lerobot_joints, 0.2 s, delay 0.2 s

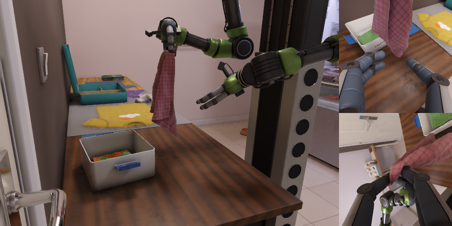R joints 6 -24 131 92 -81 107, 351 -25 392, 19 80 -57, -14 -56 -82, 0, tips 0 -5 145, 12 2 147, -12 2 146. L joints -12 -49 124 68 -65 19, 252 46 226, 67 -47 -57, -57 -82 0, 41, tips 0 30 146, 12 -28 147, -12 -28 147. Torso joints 793. Base. Camera 627 792 425, -31 -91 -28, -95 32 1
{"right_j1.pos": 5.7, "right_j2.pos": -24.1, "right_j3.pos": 131.3, "right_j4.pos": 92.4, "right_j5.pos": -80.9, "right_j6.pos": 107.0, "right_grip.pos": 0, "right_thumb_x.pos": 0.0, "right_thumb_y.pos": -4.6, "right_thumb_z.pos": 144.8, "right_index_x.pos": 11.5, "right_index_y.pos": 1.9, "right_index_z.pos": 147.3, "right_middle_x.pos": -11.5, "right_middle_y.pos": 1.8, "right_middle_z.pos": 145.7, "left_j1.pos": -11.6, "left_j2.pos": -48.8, "left_j3.pos": 123.8, "left_j4.pos": 67.8, "left_j5.pos": -64.6, "left_j6.pos": 19.3, "left_grip.pos": 32, "left_thumb_x.pos": 0.0, "left_thumb_y.pos": 29.6, "left_thumb_z.pos": 145.6, "left_index_x.pos": 11.5, "left_index_y.pos": -28.5, "left_index_z.pos": 146.9, "left_middle_x.pos": -11.5, "left_middle_y.pos": -28.3, "left_middle_z.pos": 146.6, "t1.pos": 792.6, "forward.pos": 0.0, "left.pos": 0.0, "turn_left.pos": 0.0}

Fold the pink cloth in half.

{"right_j1.pos": 5.7, "right_j2.pos": -24.1, "right_j3.pos": 131.3, "right_j4.pos": 92.4, "right_j5.pos": -80.9, "right_j6.pos": 107.0, "right_grip.pos": 0, "right_thumb_x.pos": 0.0, "right_thumb_y.pos": 24.0, "right_thumb_z.pos": 126.4, "right_index_x.pos": 11.5, "right_index_y.pos": -22.1, "right_index_z.pos": 132.3, "right_middle_x.pos": -11.5, "right_middle_y.pos": -19.7, "right_middle_z.pos": 133.0, "left_j1.pos": -11.7, "left_j2.pos": -48.8, "left_j3.pos": 123.8, "left_j4.pos": 67.8, "left_j5.pos": -64.5, "left_j6.pos": 19.4, "left_grip.pos": 33, "left_thumb_x.pos": 0.0, "left_thumb_y.pos": 29.8, "left_thumb_z.pos": 145.6, "left_index_x.pos": 11.5, "left_index_y.pos": -28.4, "left_index_z.pos": 147.0, "left_middle_x.pos": -11.5, "left_middle_y.pos": -28.9, "left_middle_z.pos": 146.8, "t1.pos": 792.6, "forward.pos": 0.0, "left.pos": 0.1, "turn_left.pos": 0.0}
